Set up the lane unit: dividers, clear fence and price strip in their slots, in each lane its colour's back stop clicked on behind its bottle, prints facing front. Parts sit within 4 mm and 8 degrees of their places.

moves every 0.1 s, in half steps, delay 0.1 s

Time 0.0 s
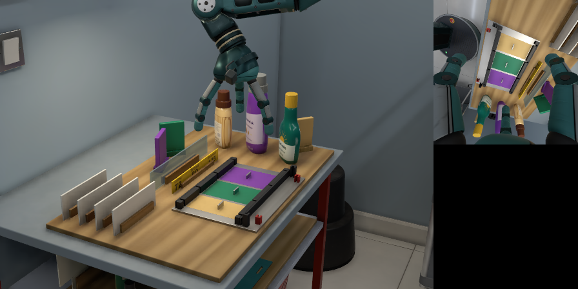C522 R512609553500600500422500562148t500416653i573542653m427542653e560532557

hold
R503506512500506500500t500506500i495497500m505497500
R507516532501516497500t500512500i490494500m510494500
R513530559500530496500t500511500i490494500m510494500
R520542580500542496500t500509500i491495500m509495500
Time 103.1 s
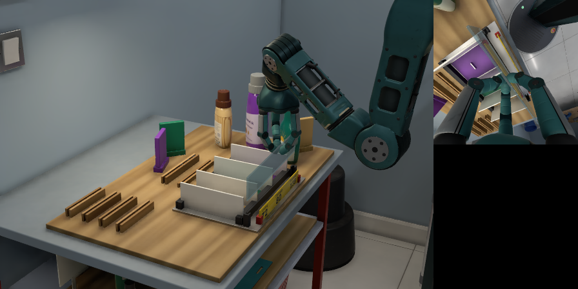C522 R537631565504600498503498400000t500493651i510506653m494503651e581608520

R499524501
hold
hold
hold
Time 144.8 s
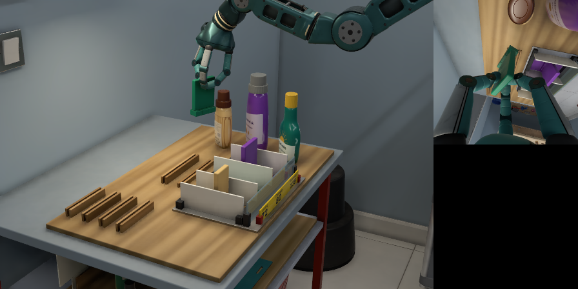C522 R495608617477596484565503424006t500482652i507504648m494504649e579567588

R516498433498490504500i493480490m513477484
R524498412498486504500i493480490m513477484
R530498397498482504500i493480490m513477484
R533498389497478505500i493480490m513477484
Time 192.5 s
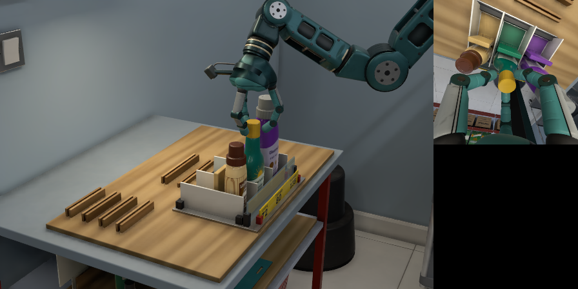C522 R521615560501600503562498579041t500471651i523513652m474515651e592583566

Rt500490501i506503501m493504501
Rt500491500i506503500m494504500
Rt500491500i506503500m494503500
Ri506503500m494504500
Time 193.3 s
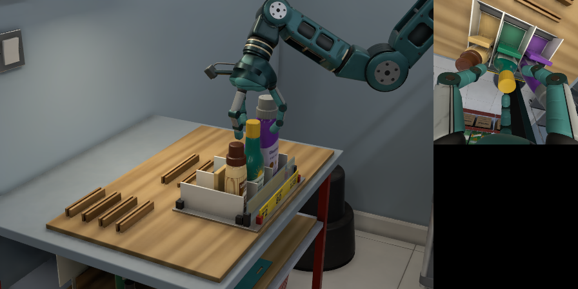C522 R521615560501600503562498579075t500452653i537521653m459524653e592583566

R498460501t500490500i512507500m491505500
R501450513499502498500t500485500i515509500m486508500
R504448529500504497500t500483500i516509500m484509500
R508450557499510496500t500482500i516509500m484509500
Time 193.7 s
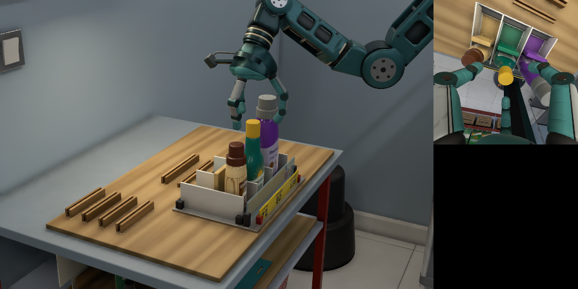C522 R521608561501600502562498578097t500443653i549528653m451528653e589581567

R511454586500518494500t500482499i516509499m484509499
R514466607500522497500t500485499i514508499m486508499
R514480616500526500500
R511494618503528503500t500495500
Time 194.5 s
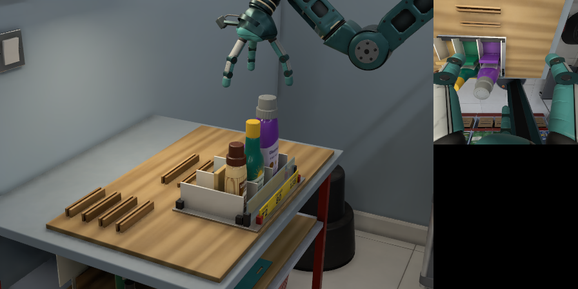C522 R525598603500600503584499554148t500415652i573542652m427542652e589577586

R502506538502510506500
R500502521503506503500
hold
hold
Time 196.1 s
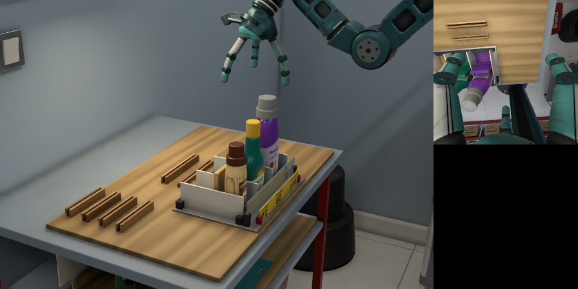C522 R525600612496600505588501547148t500415652i573542652m427542652e591578589

done
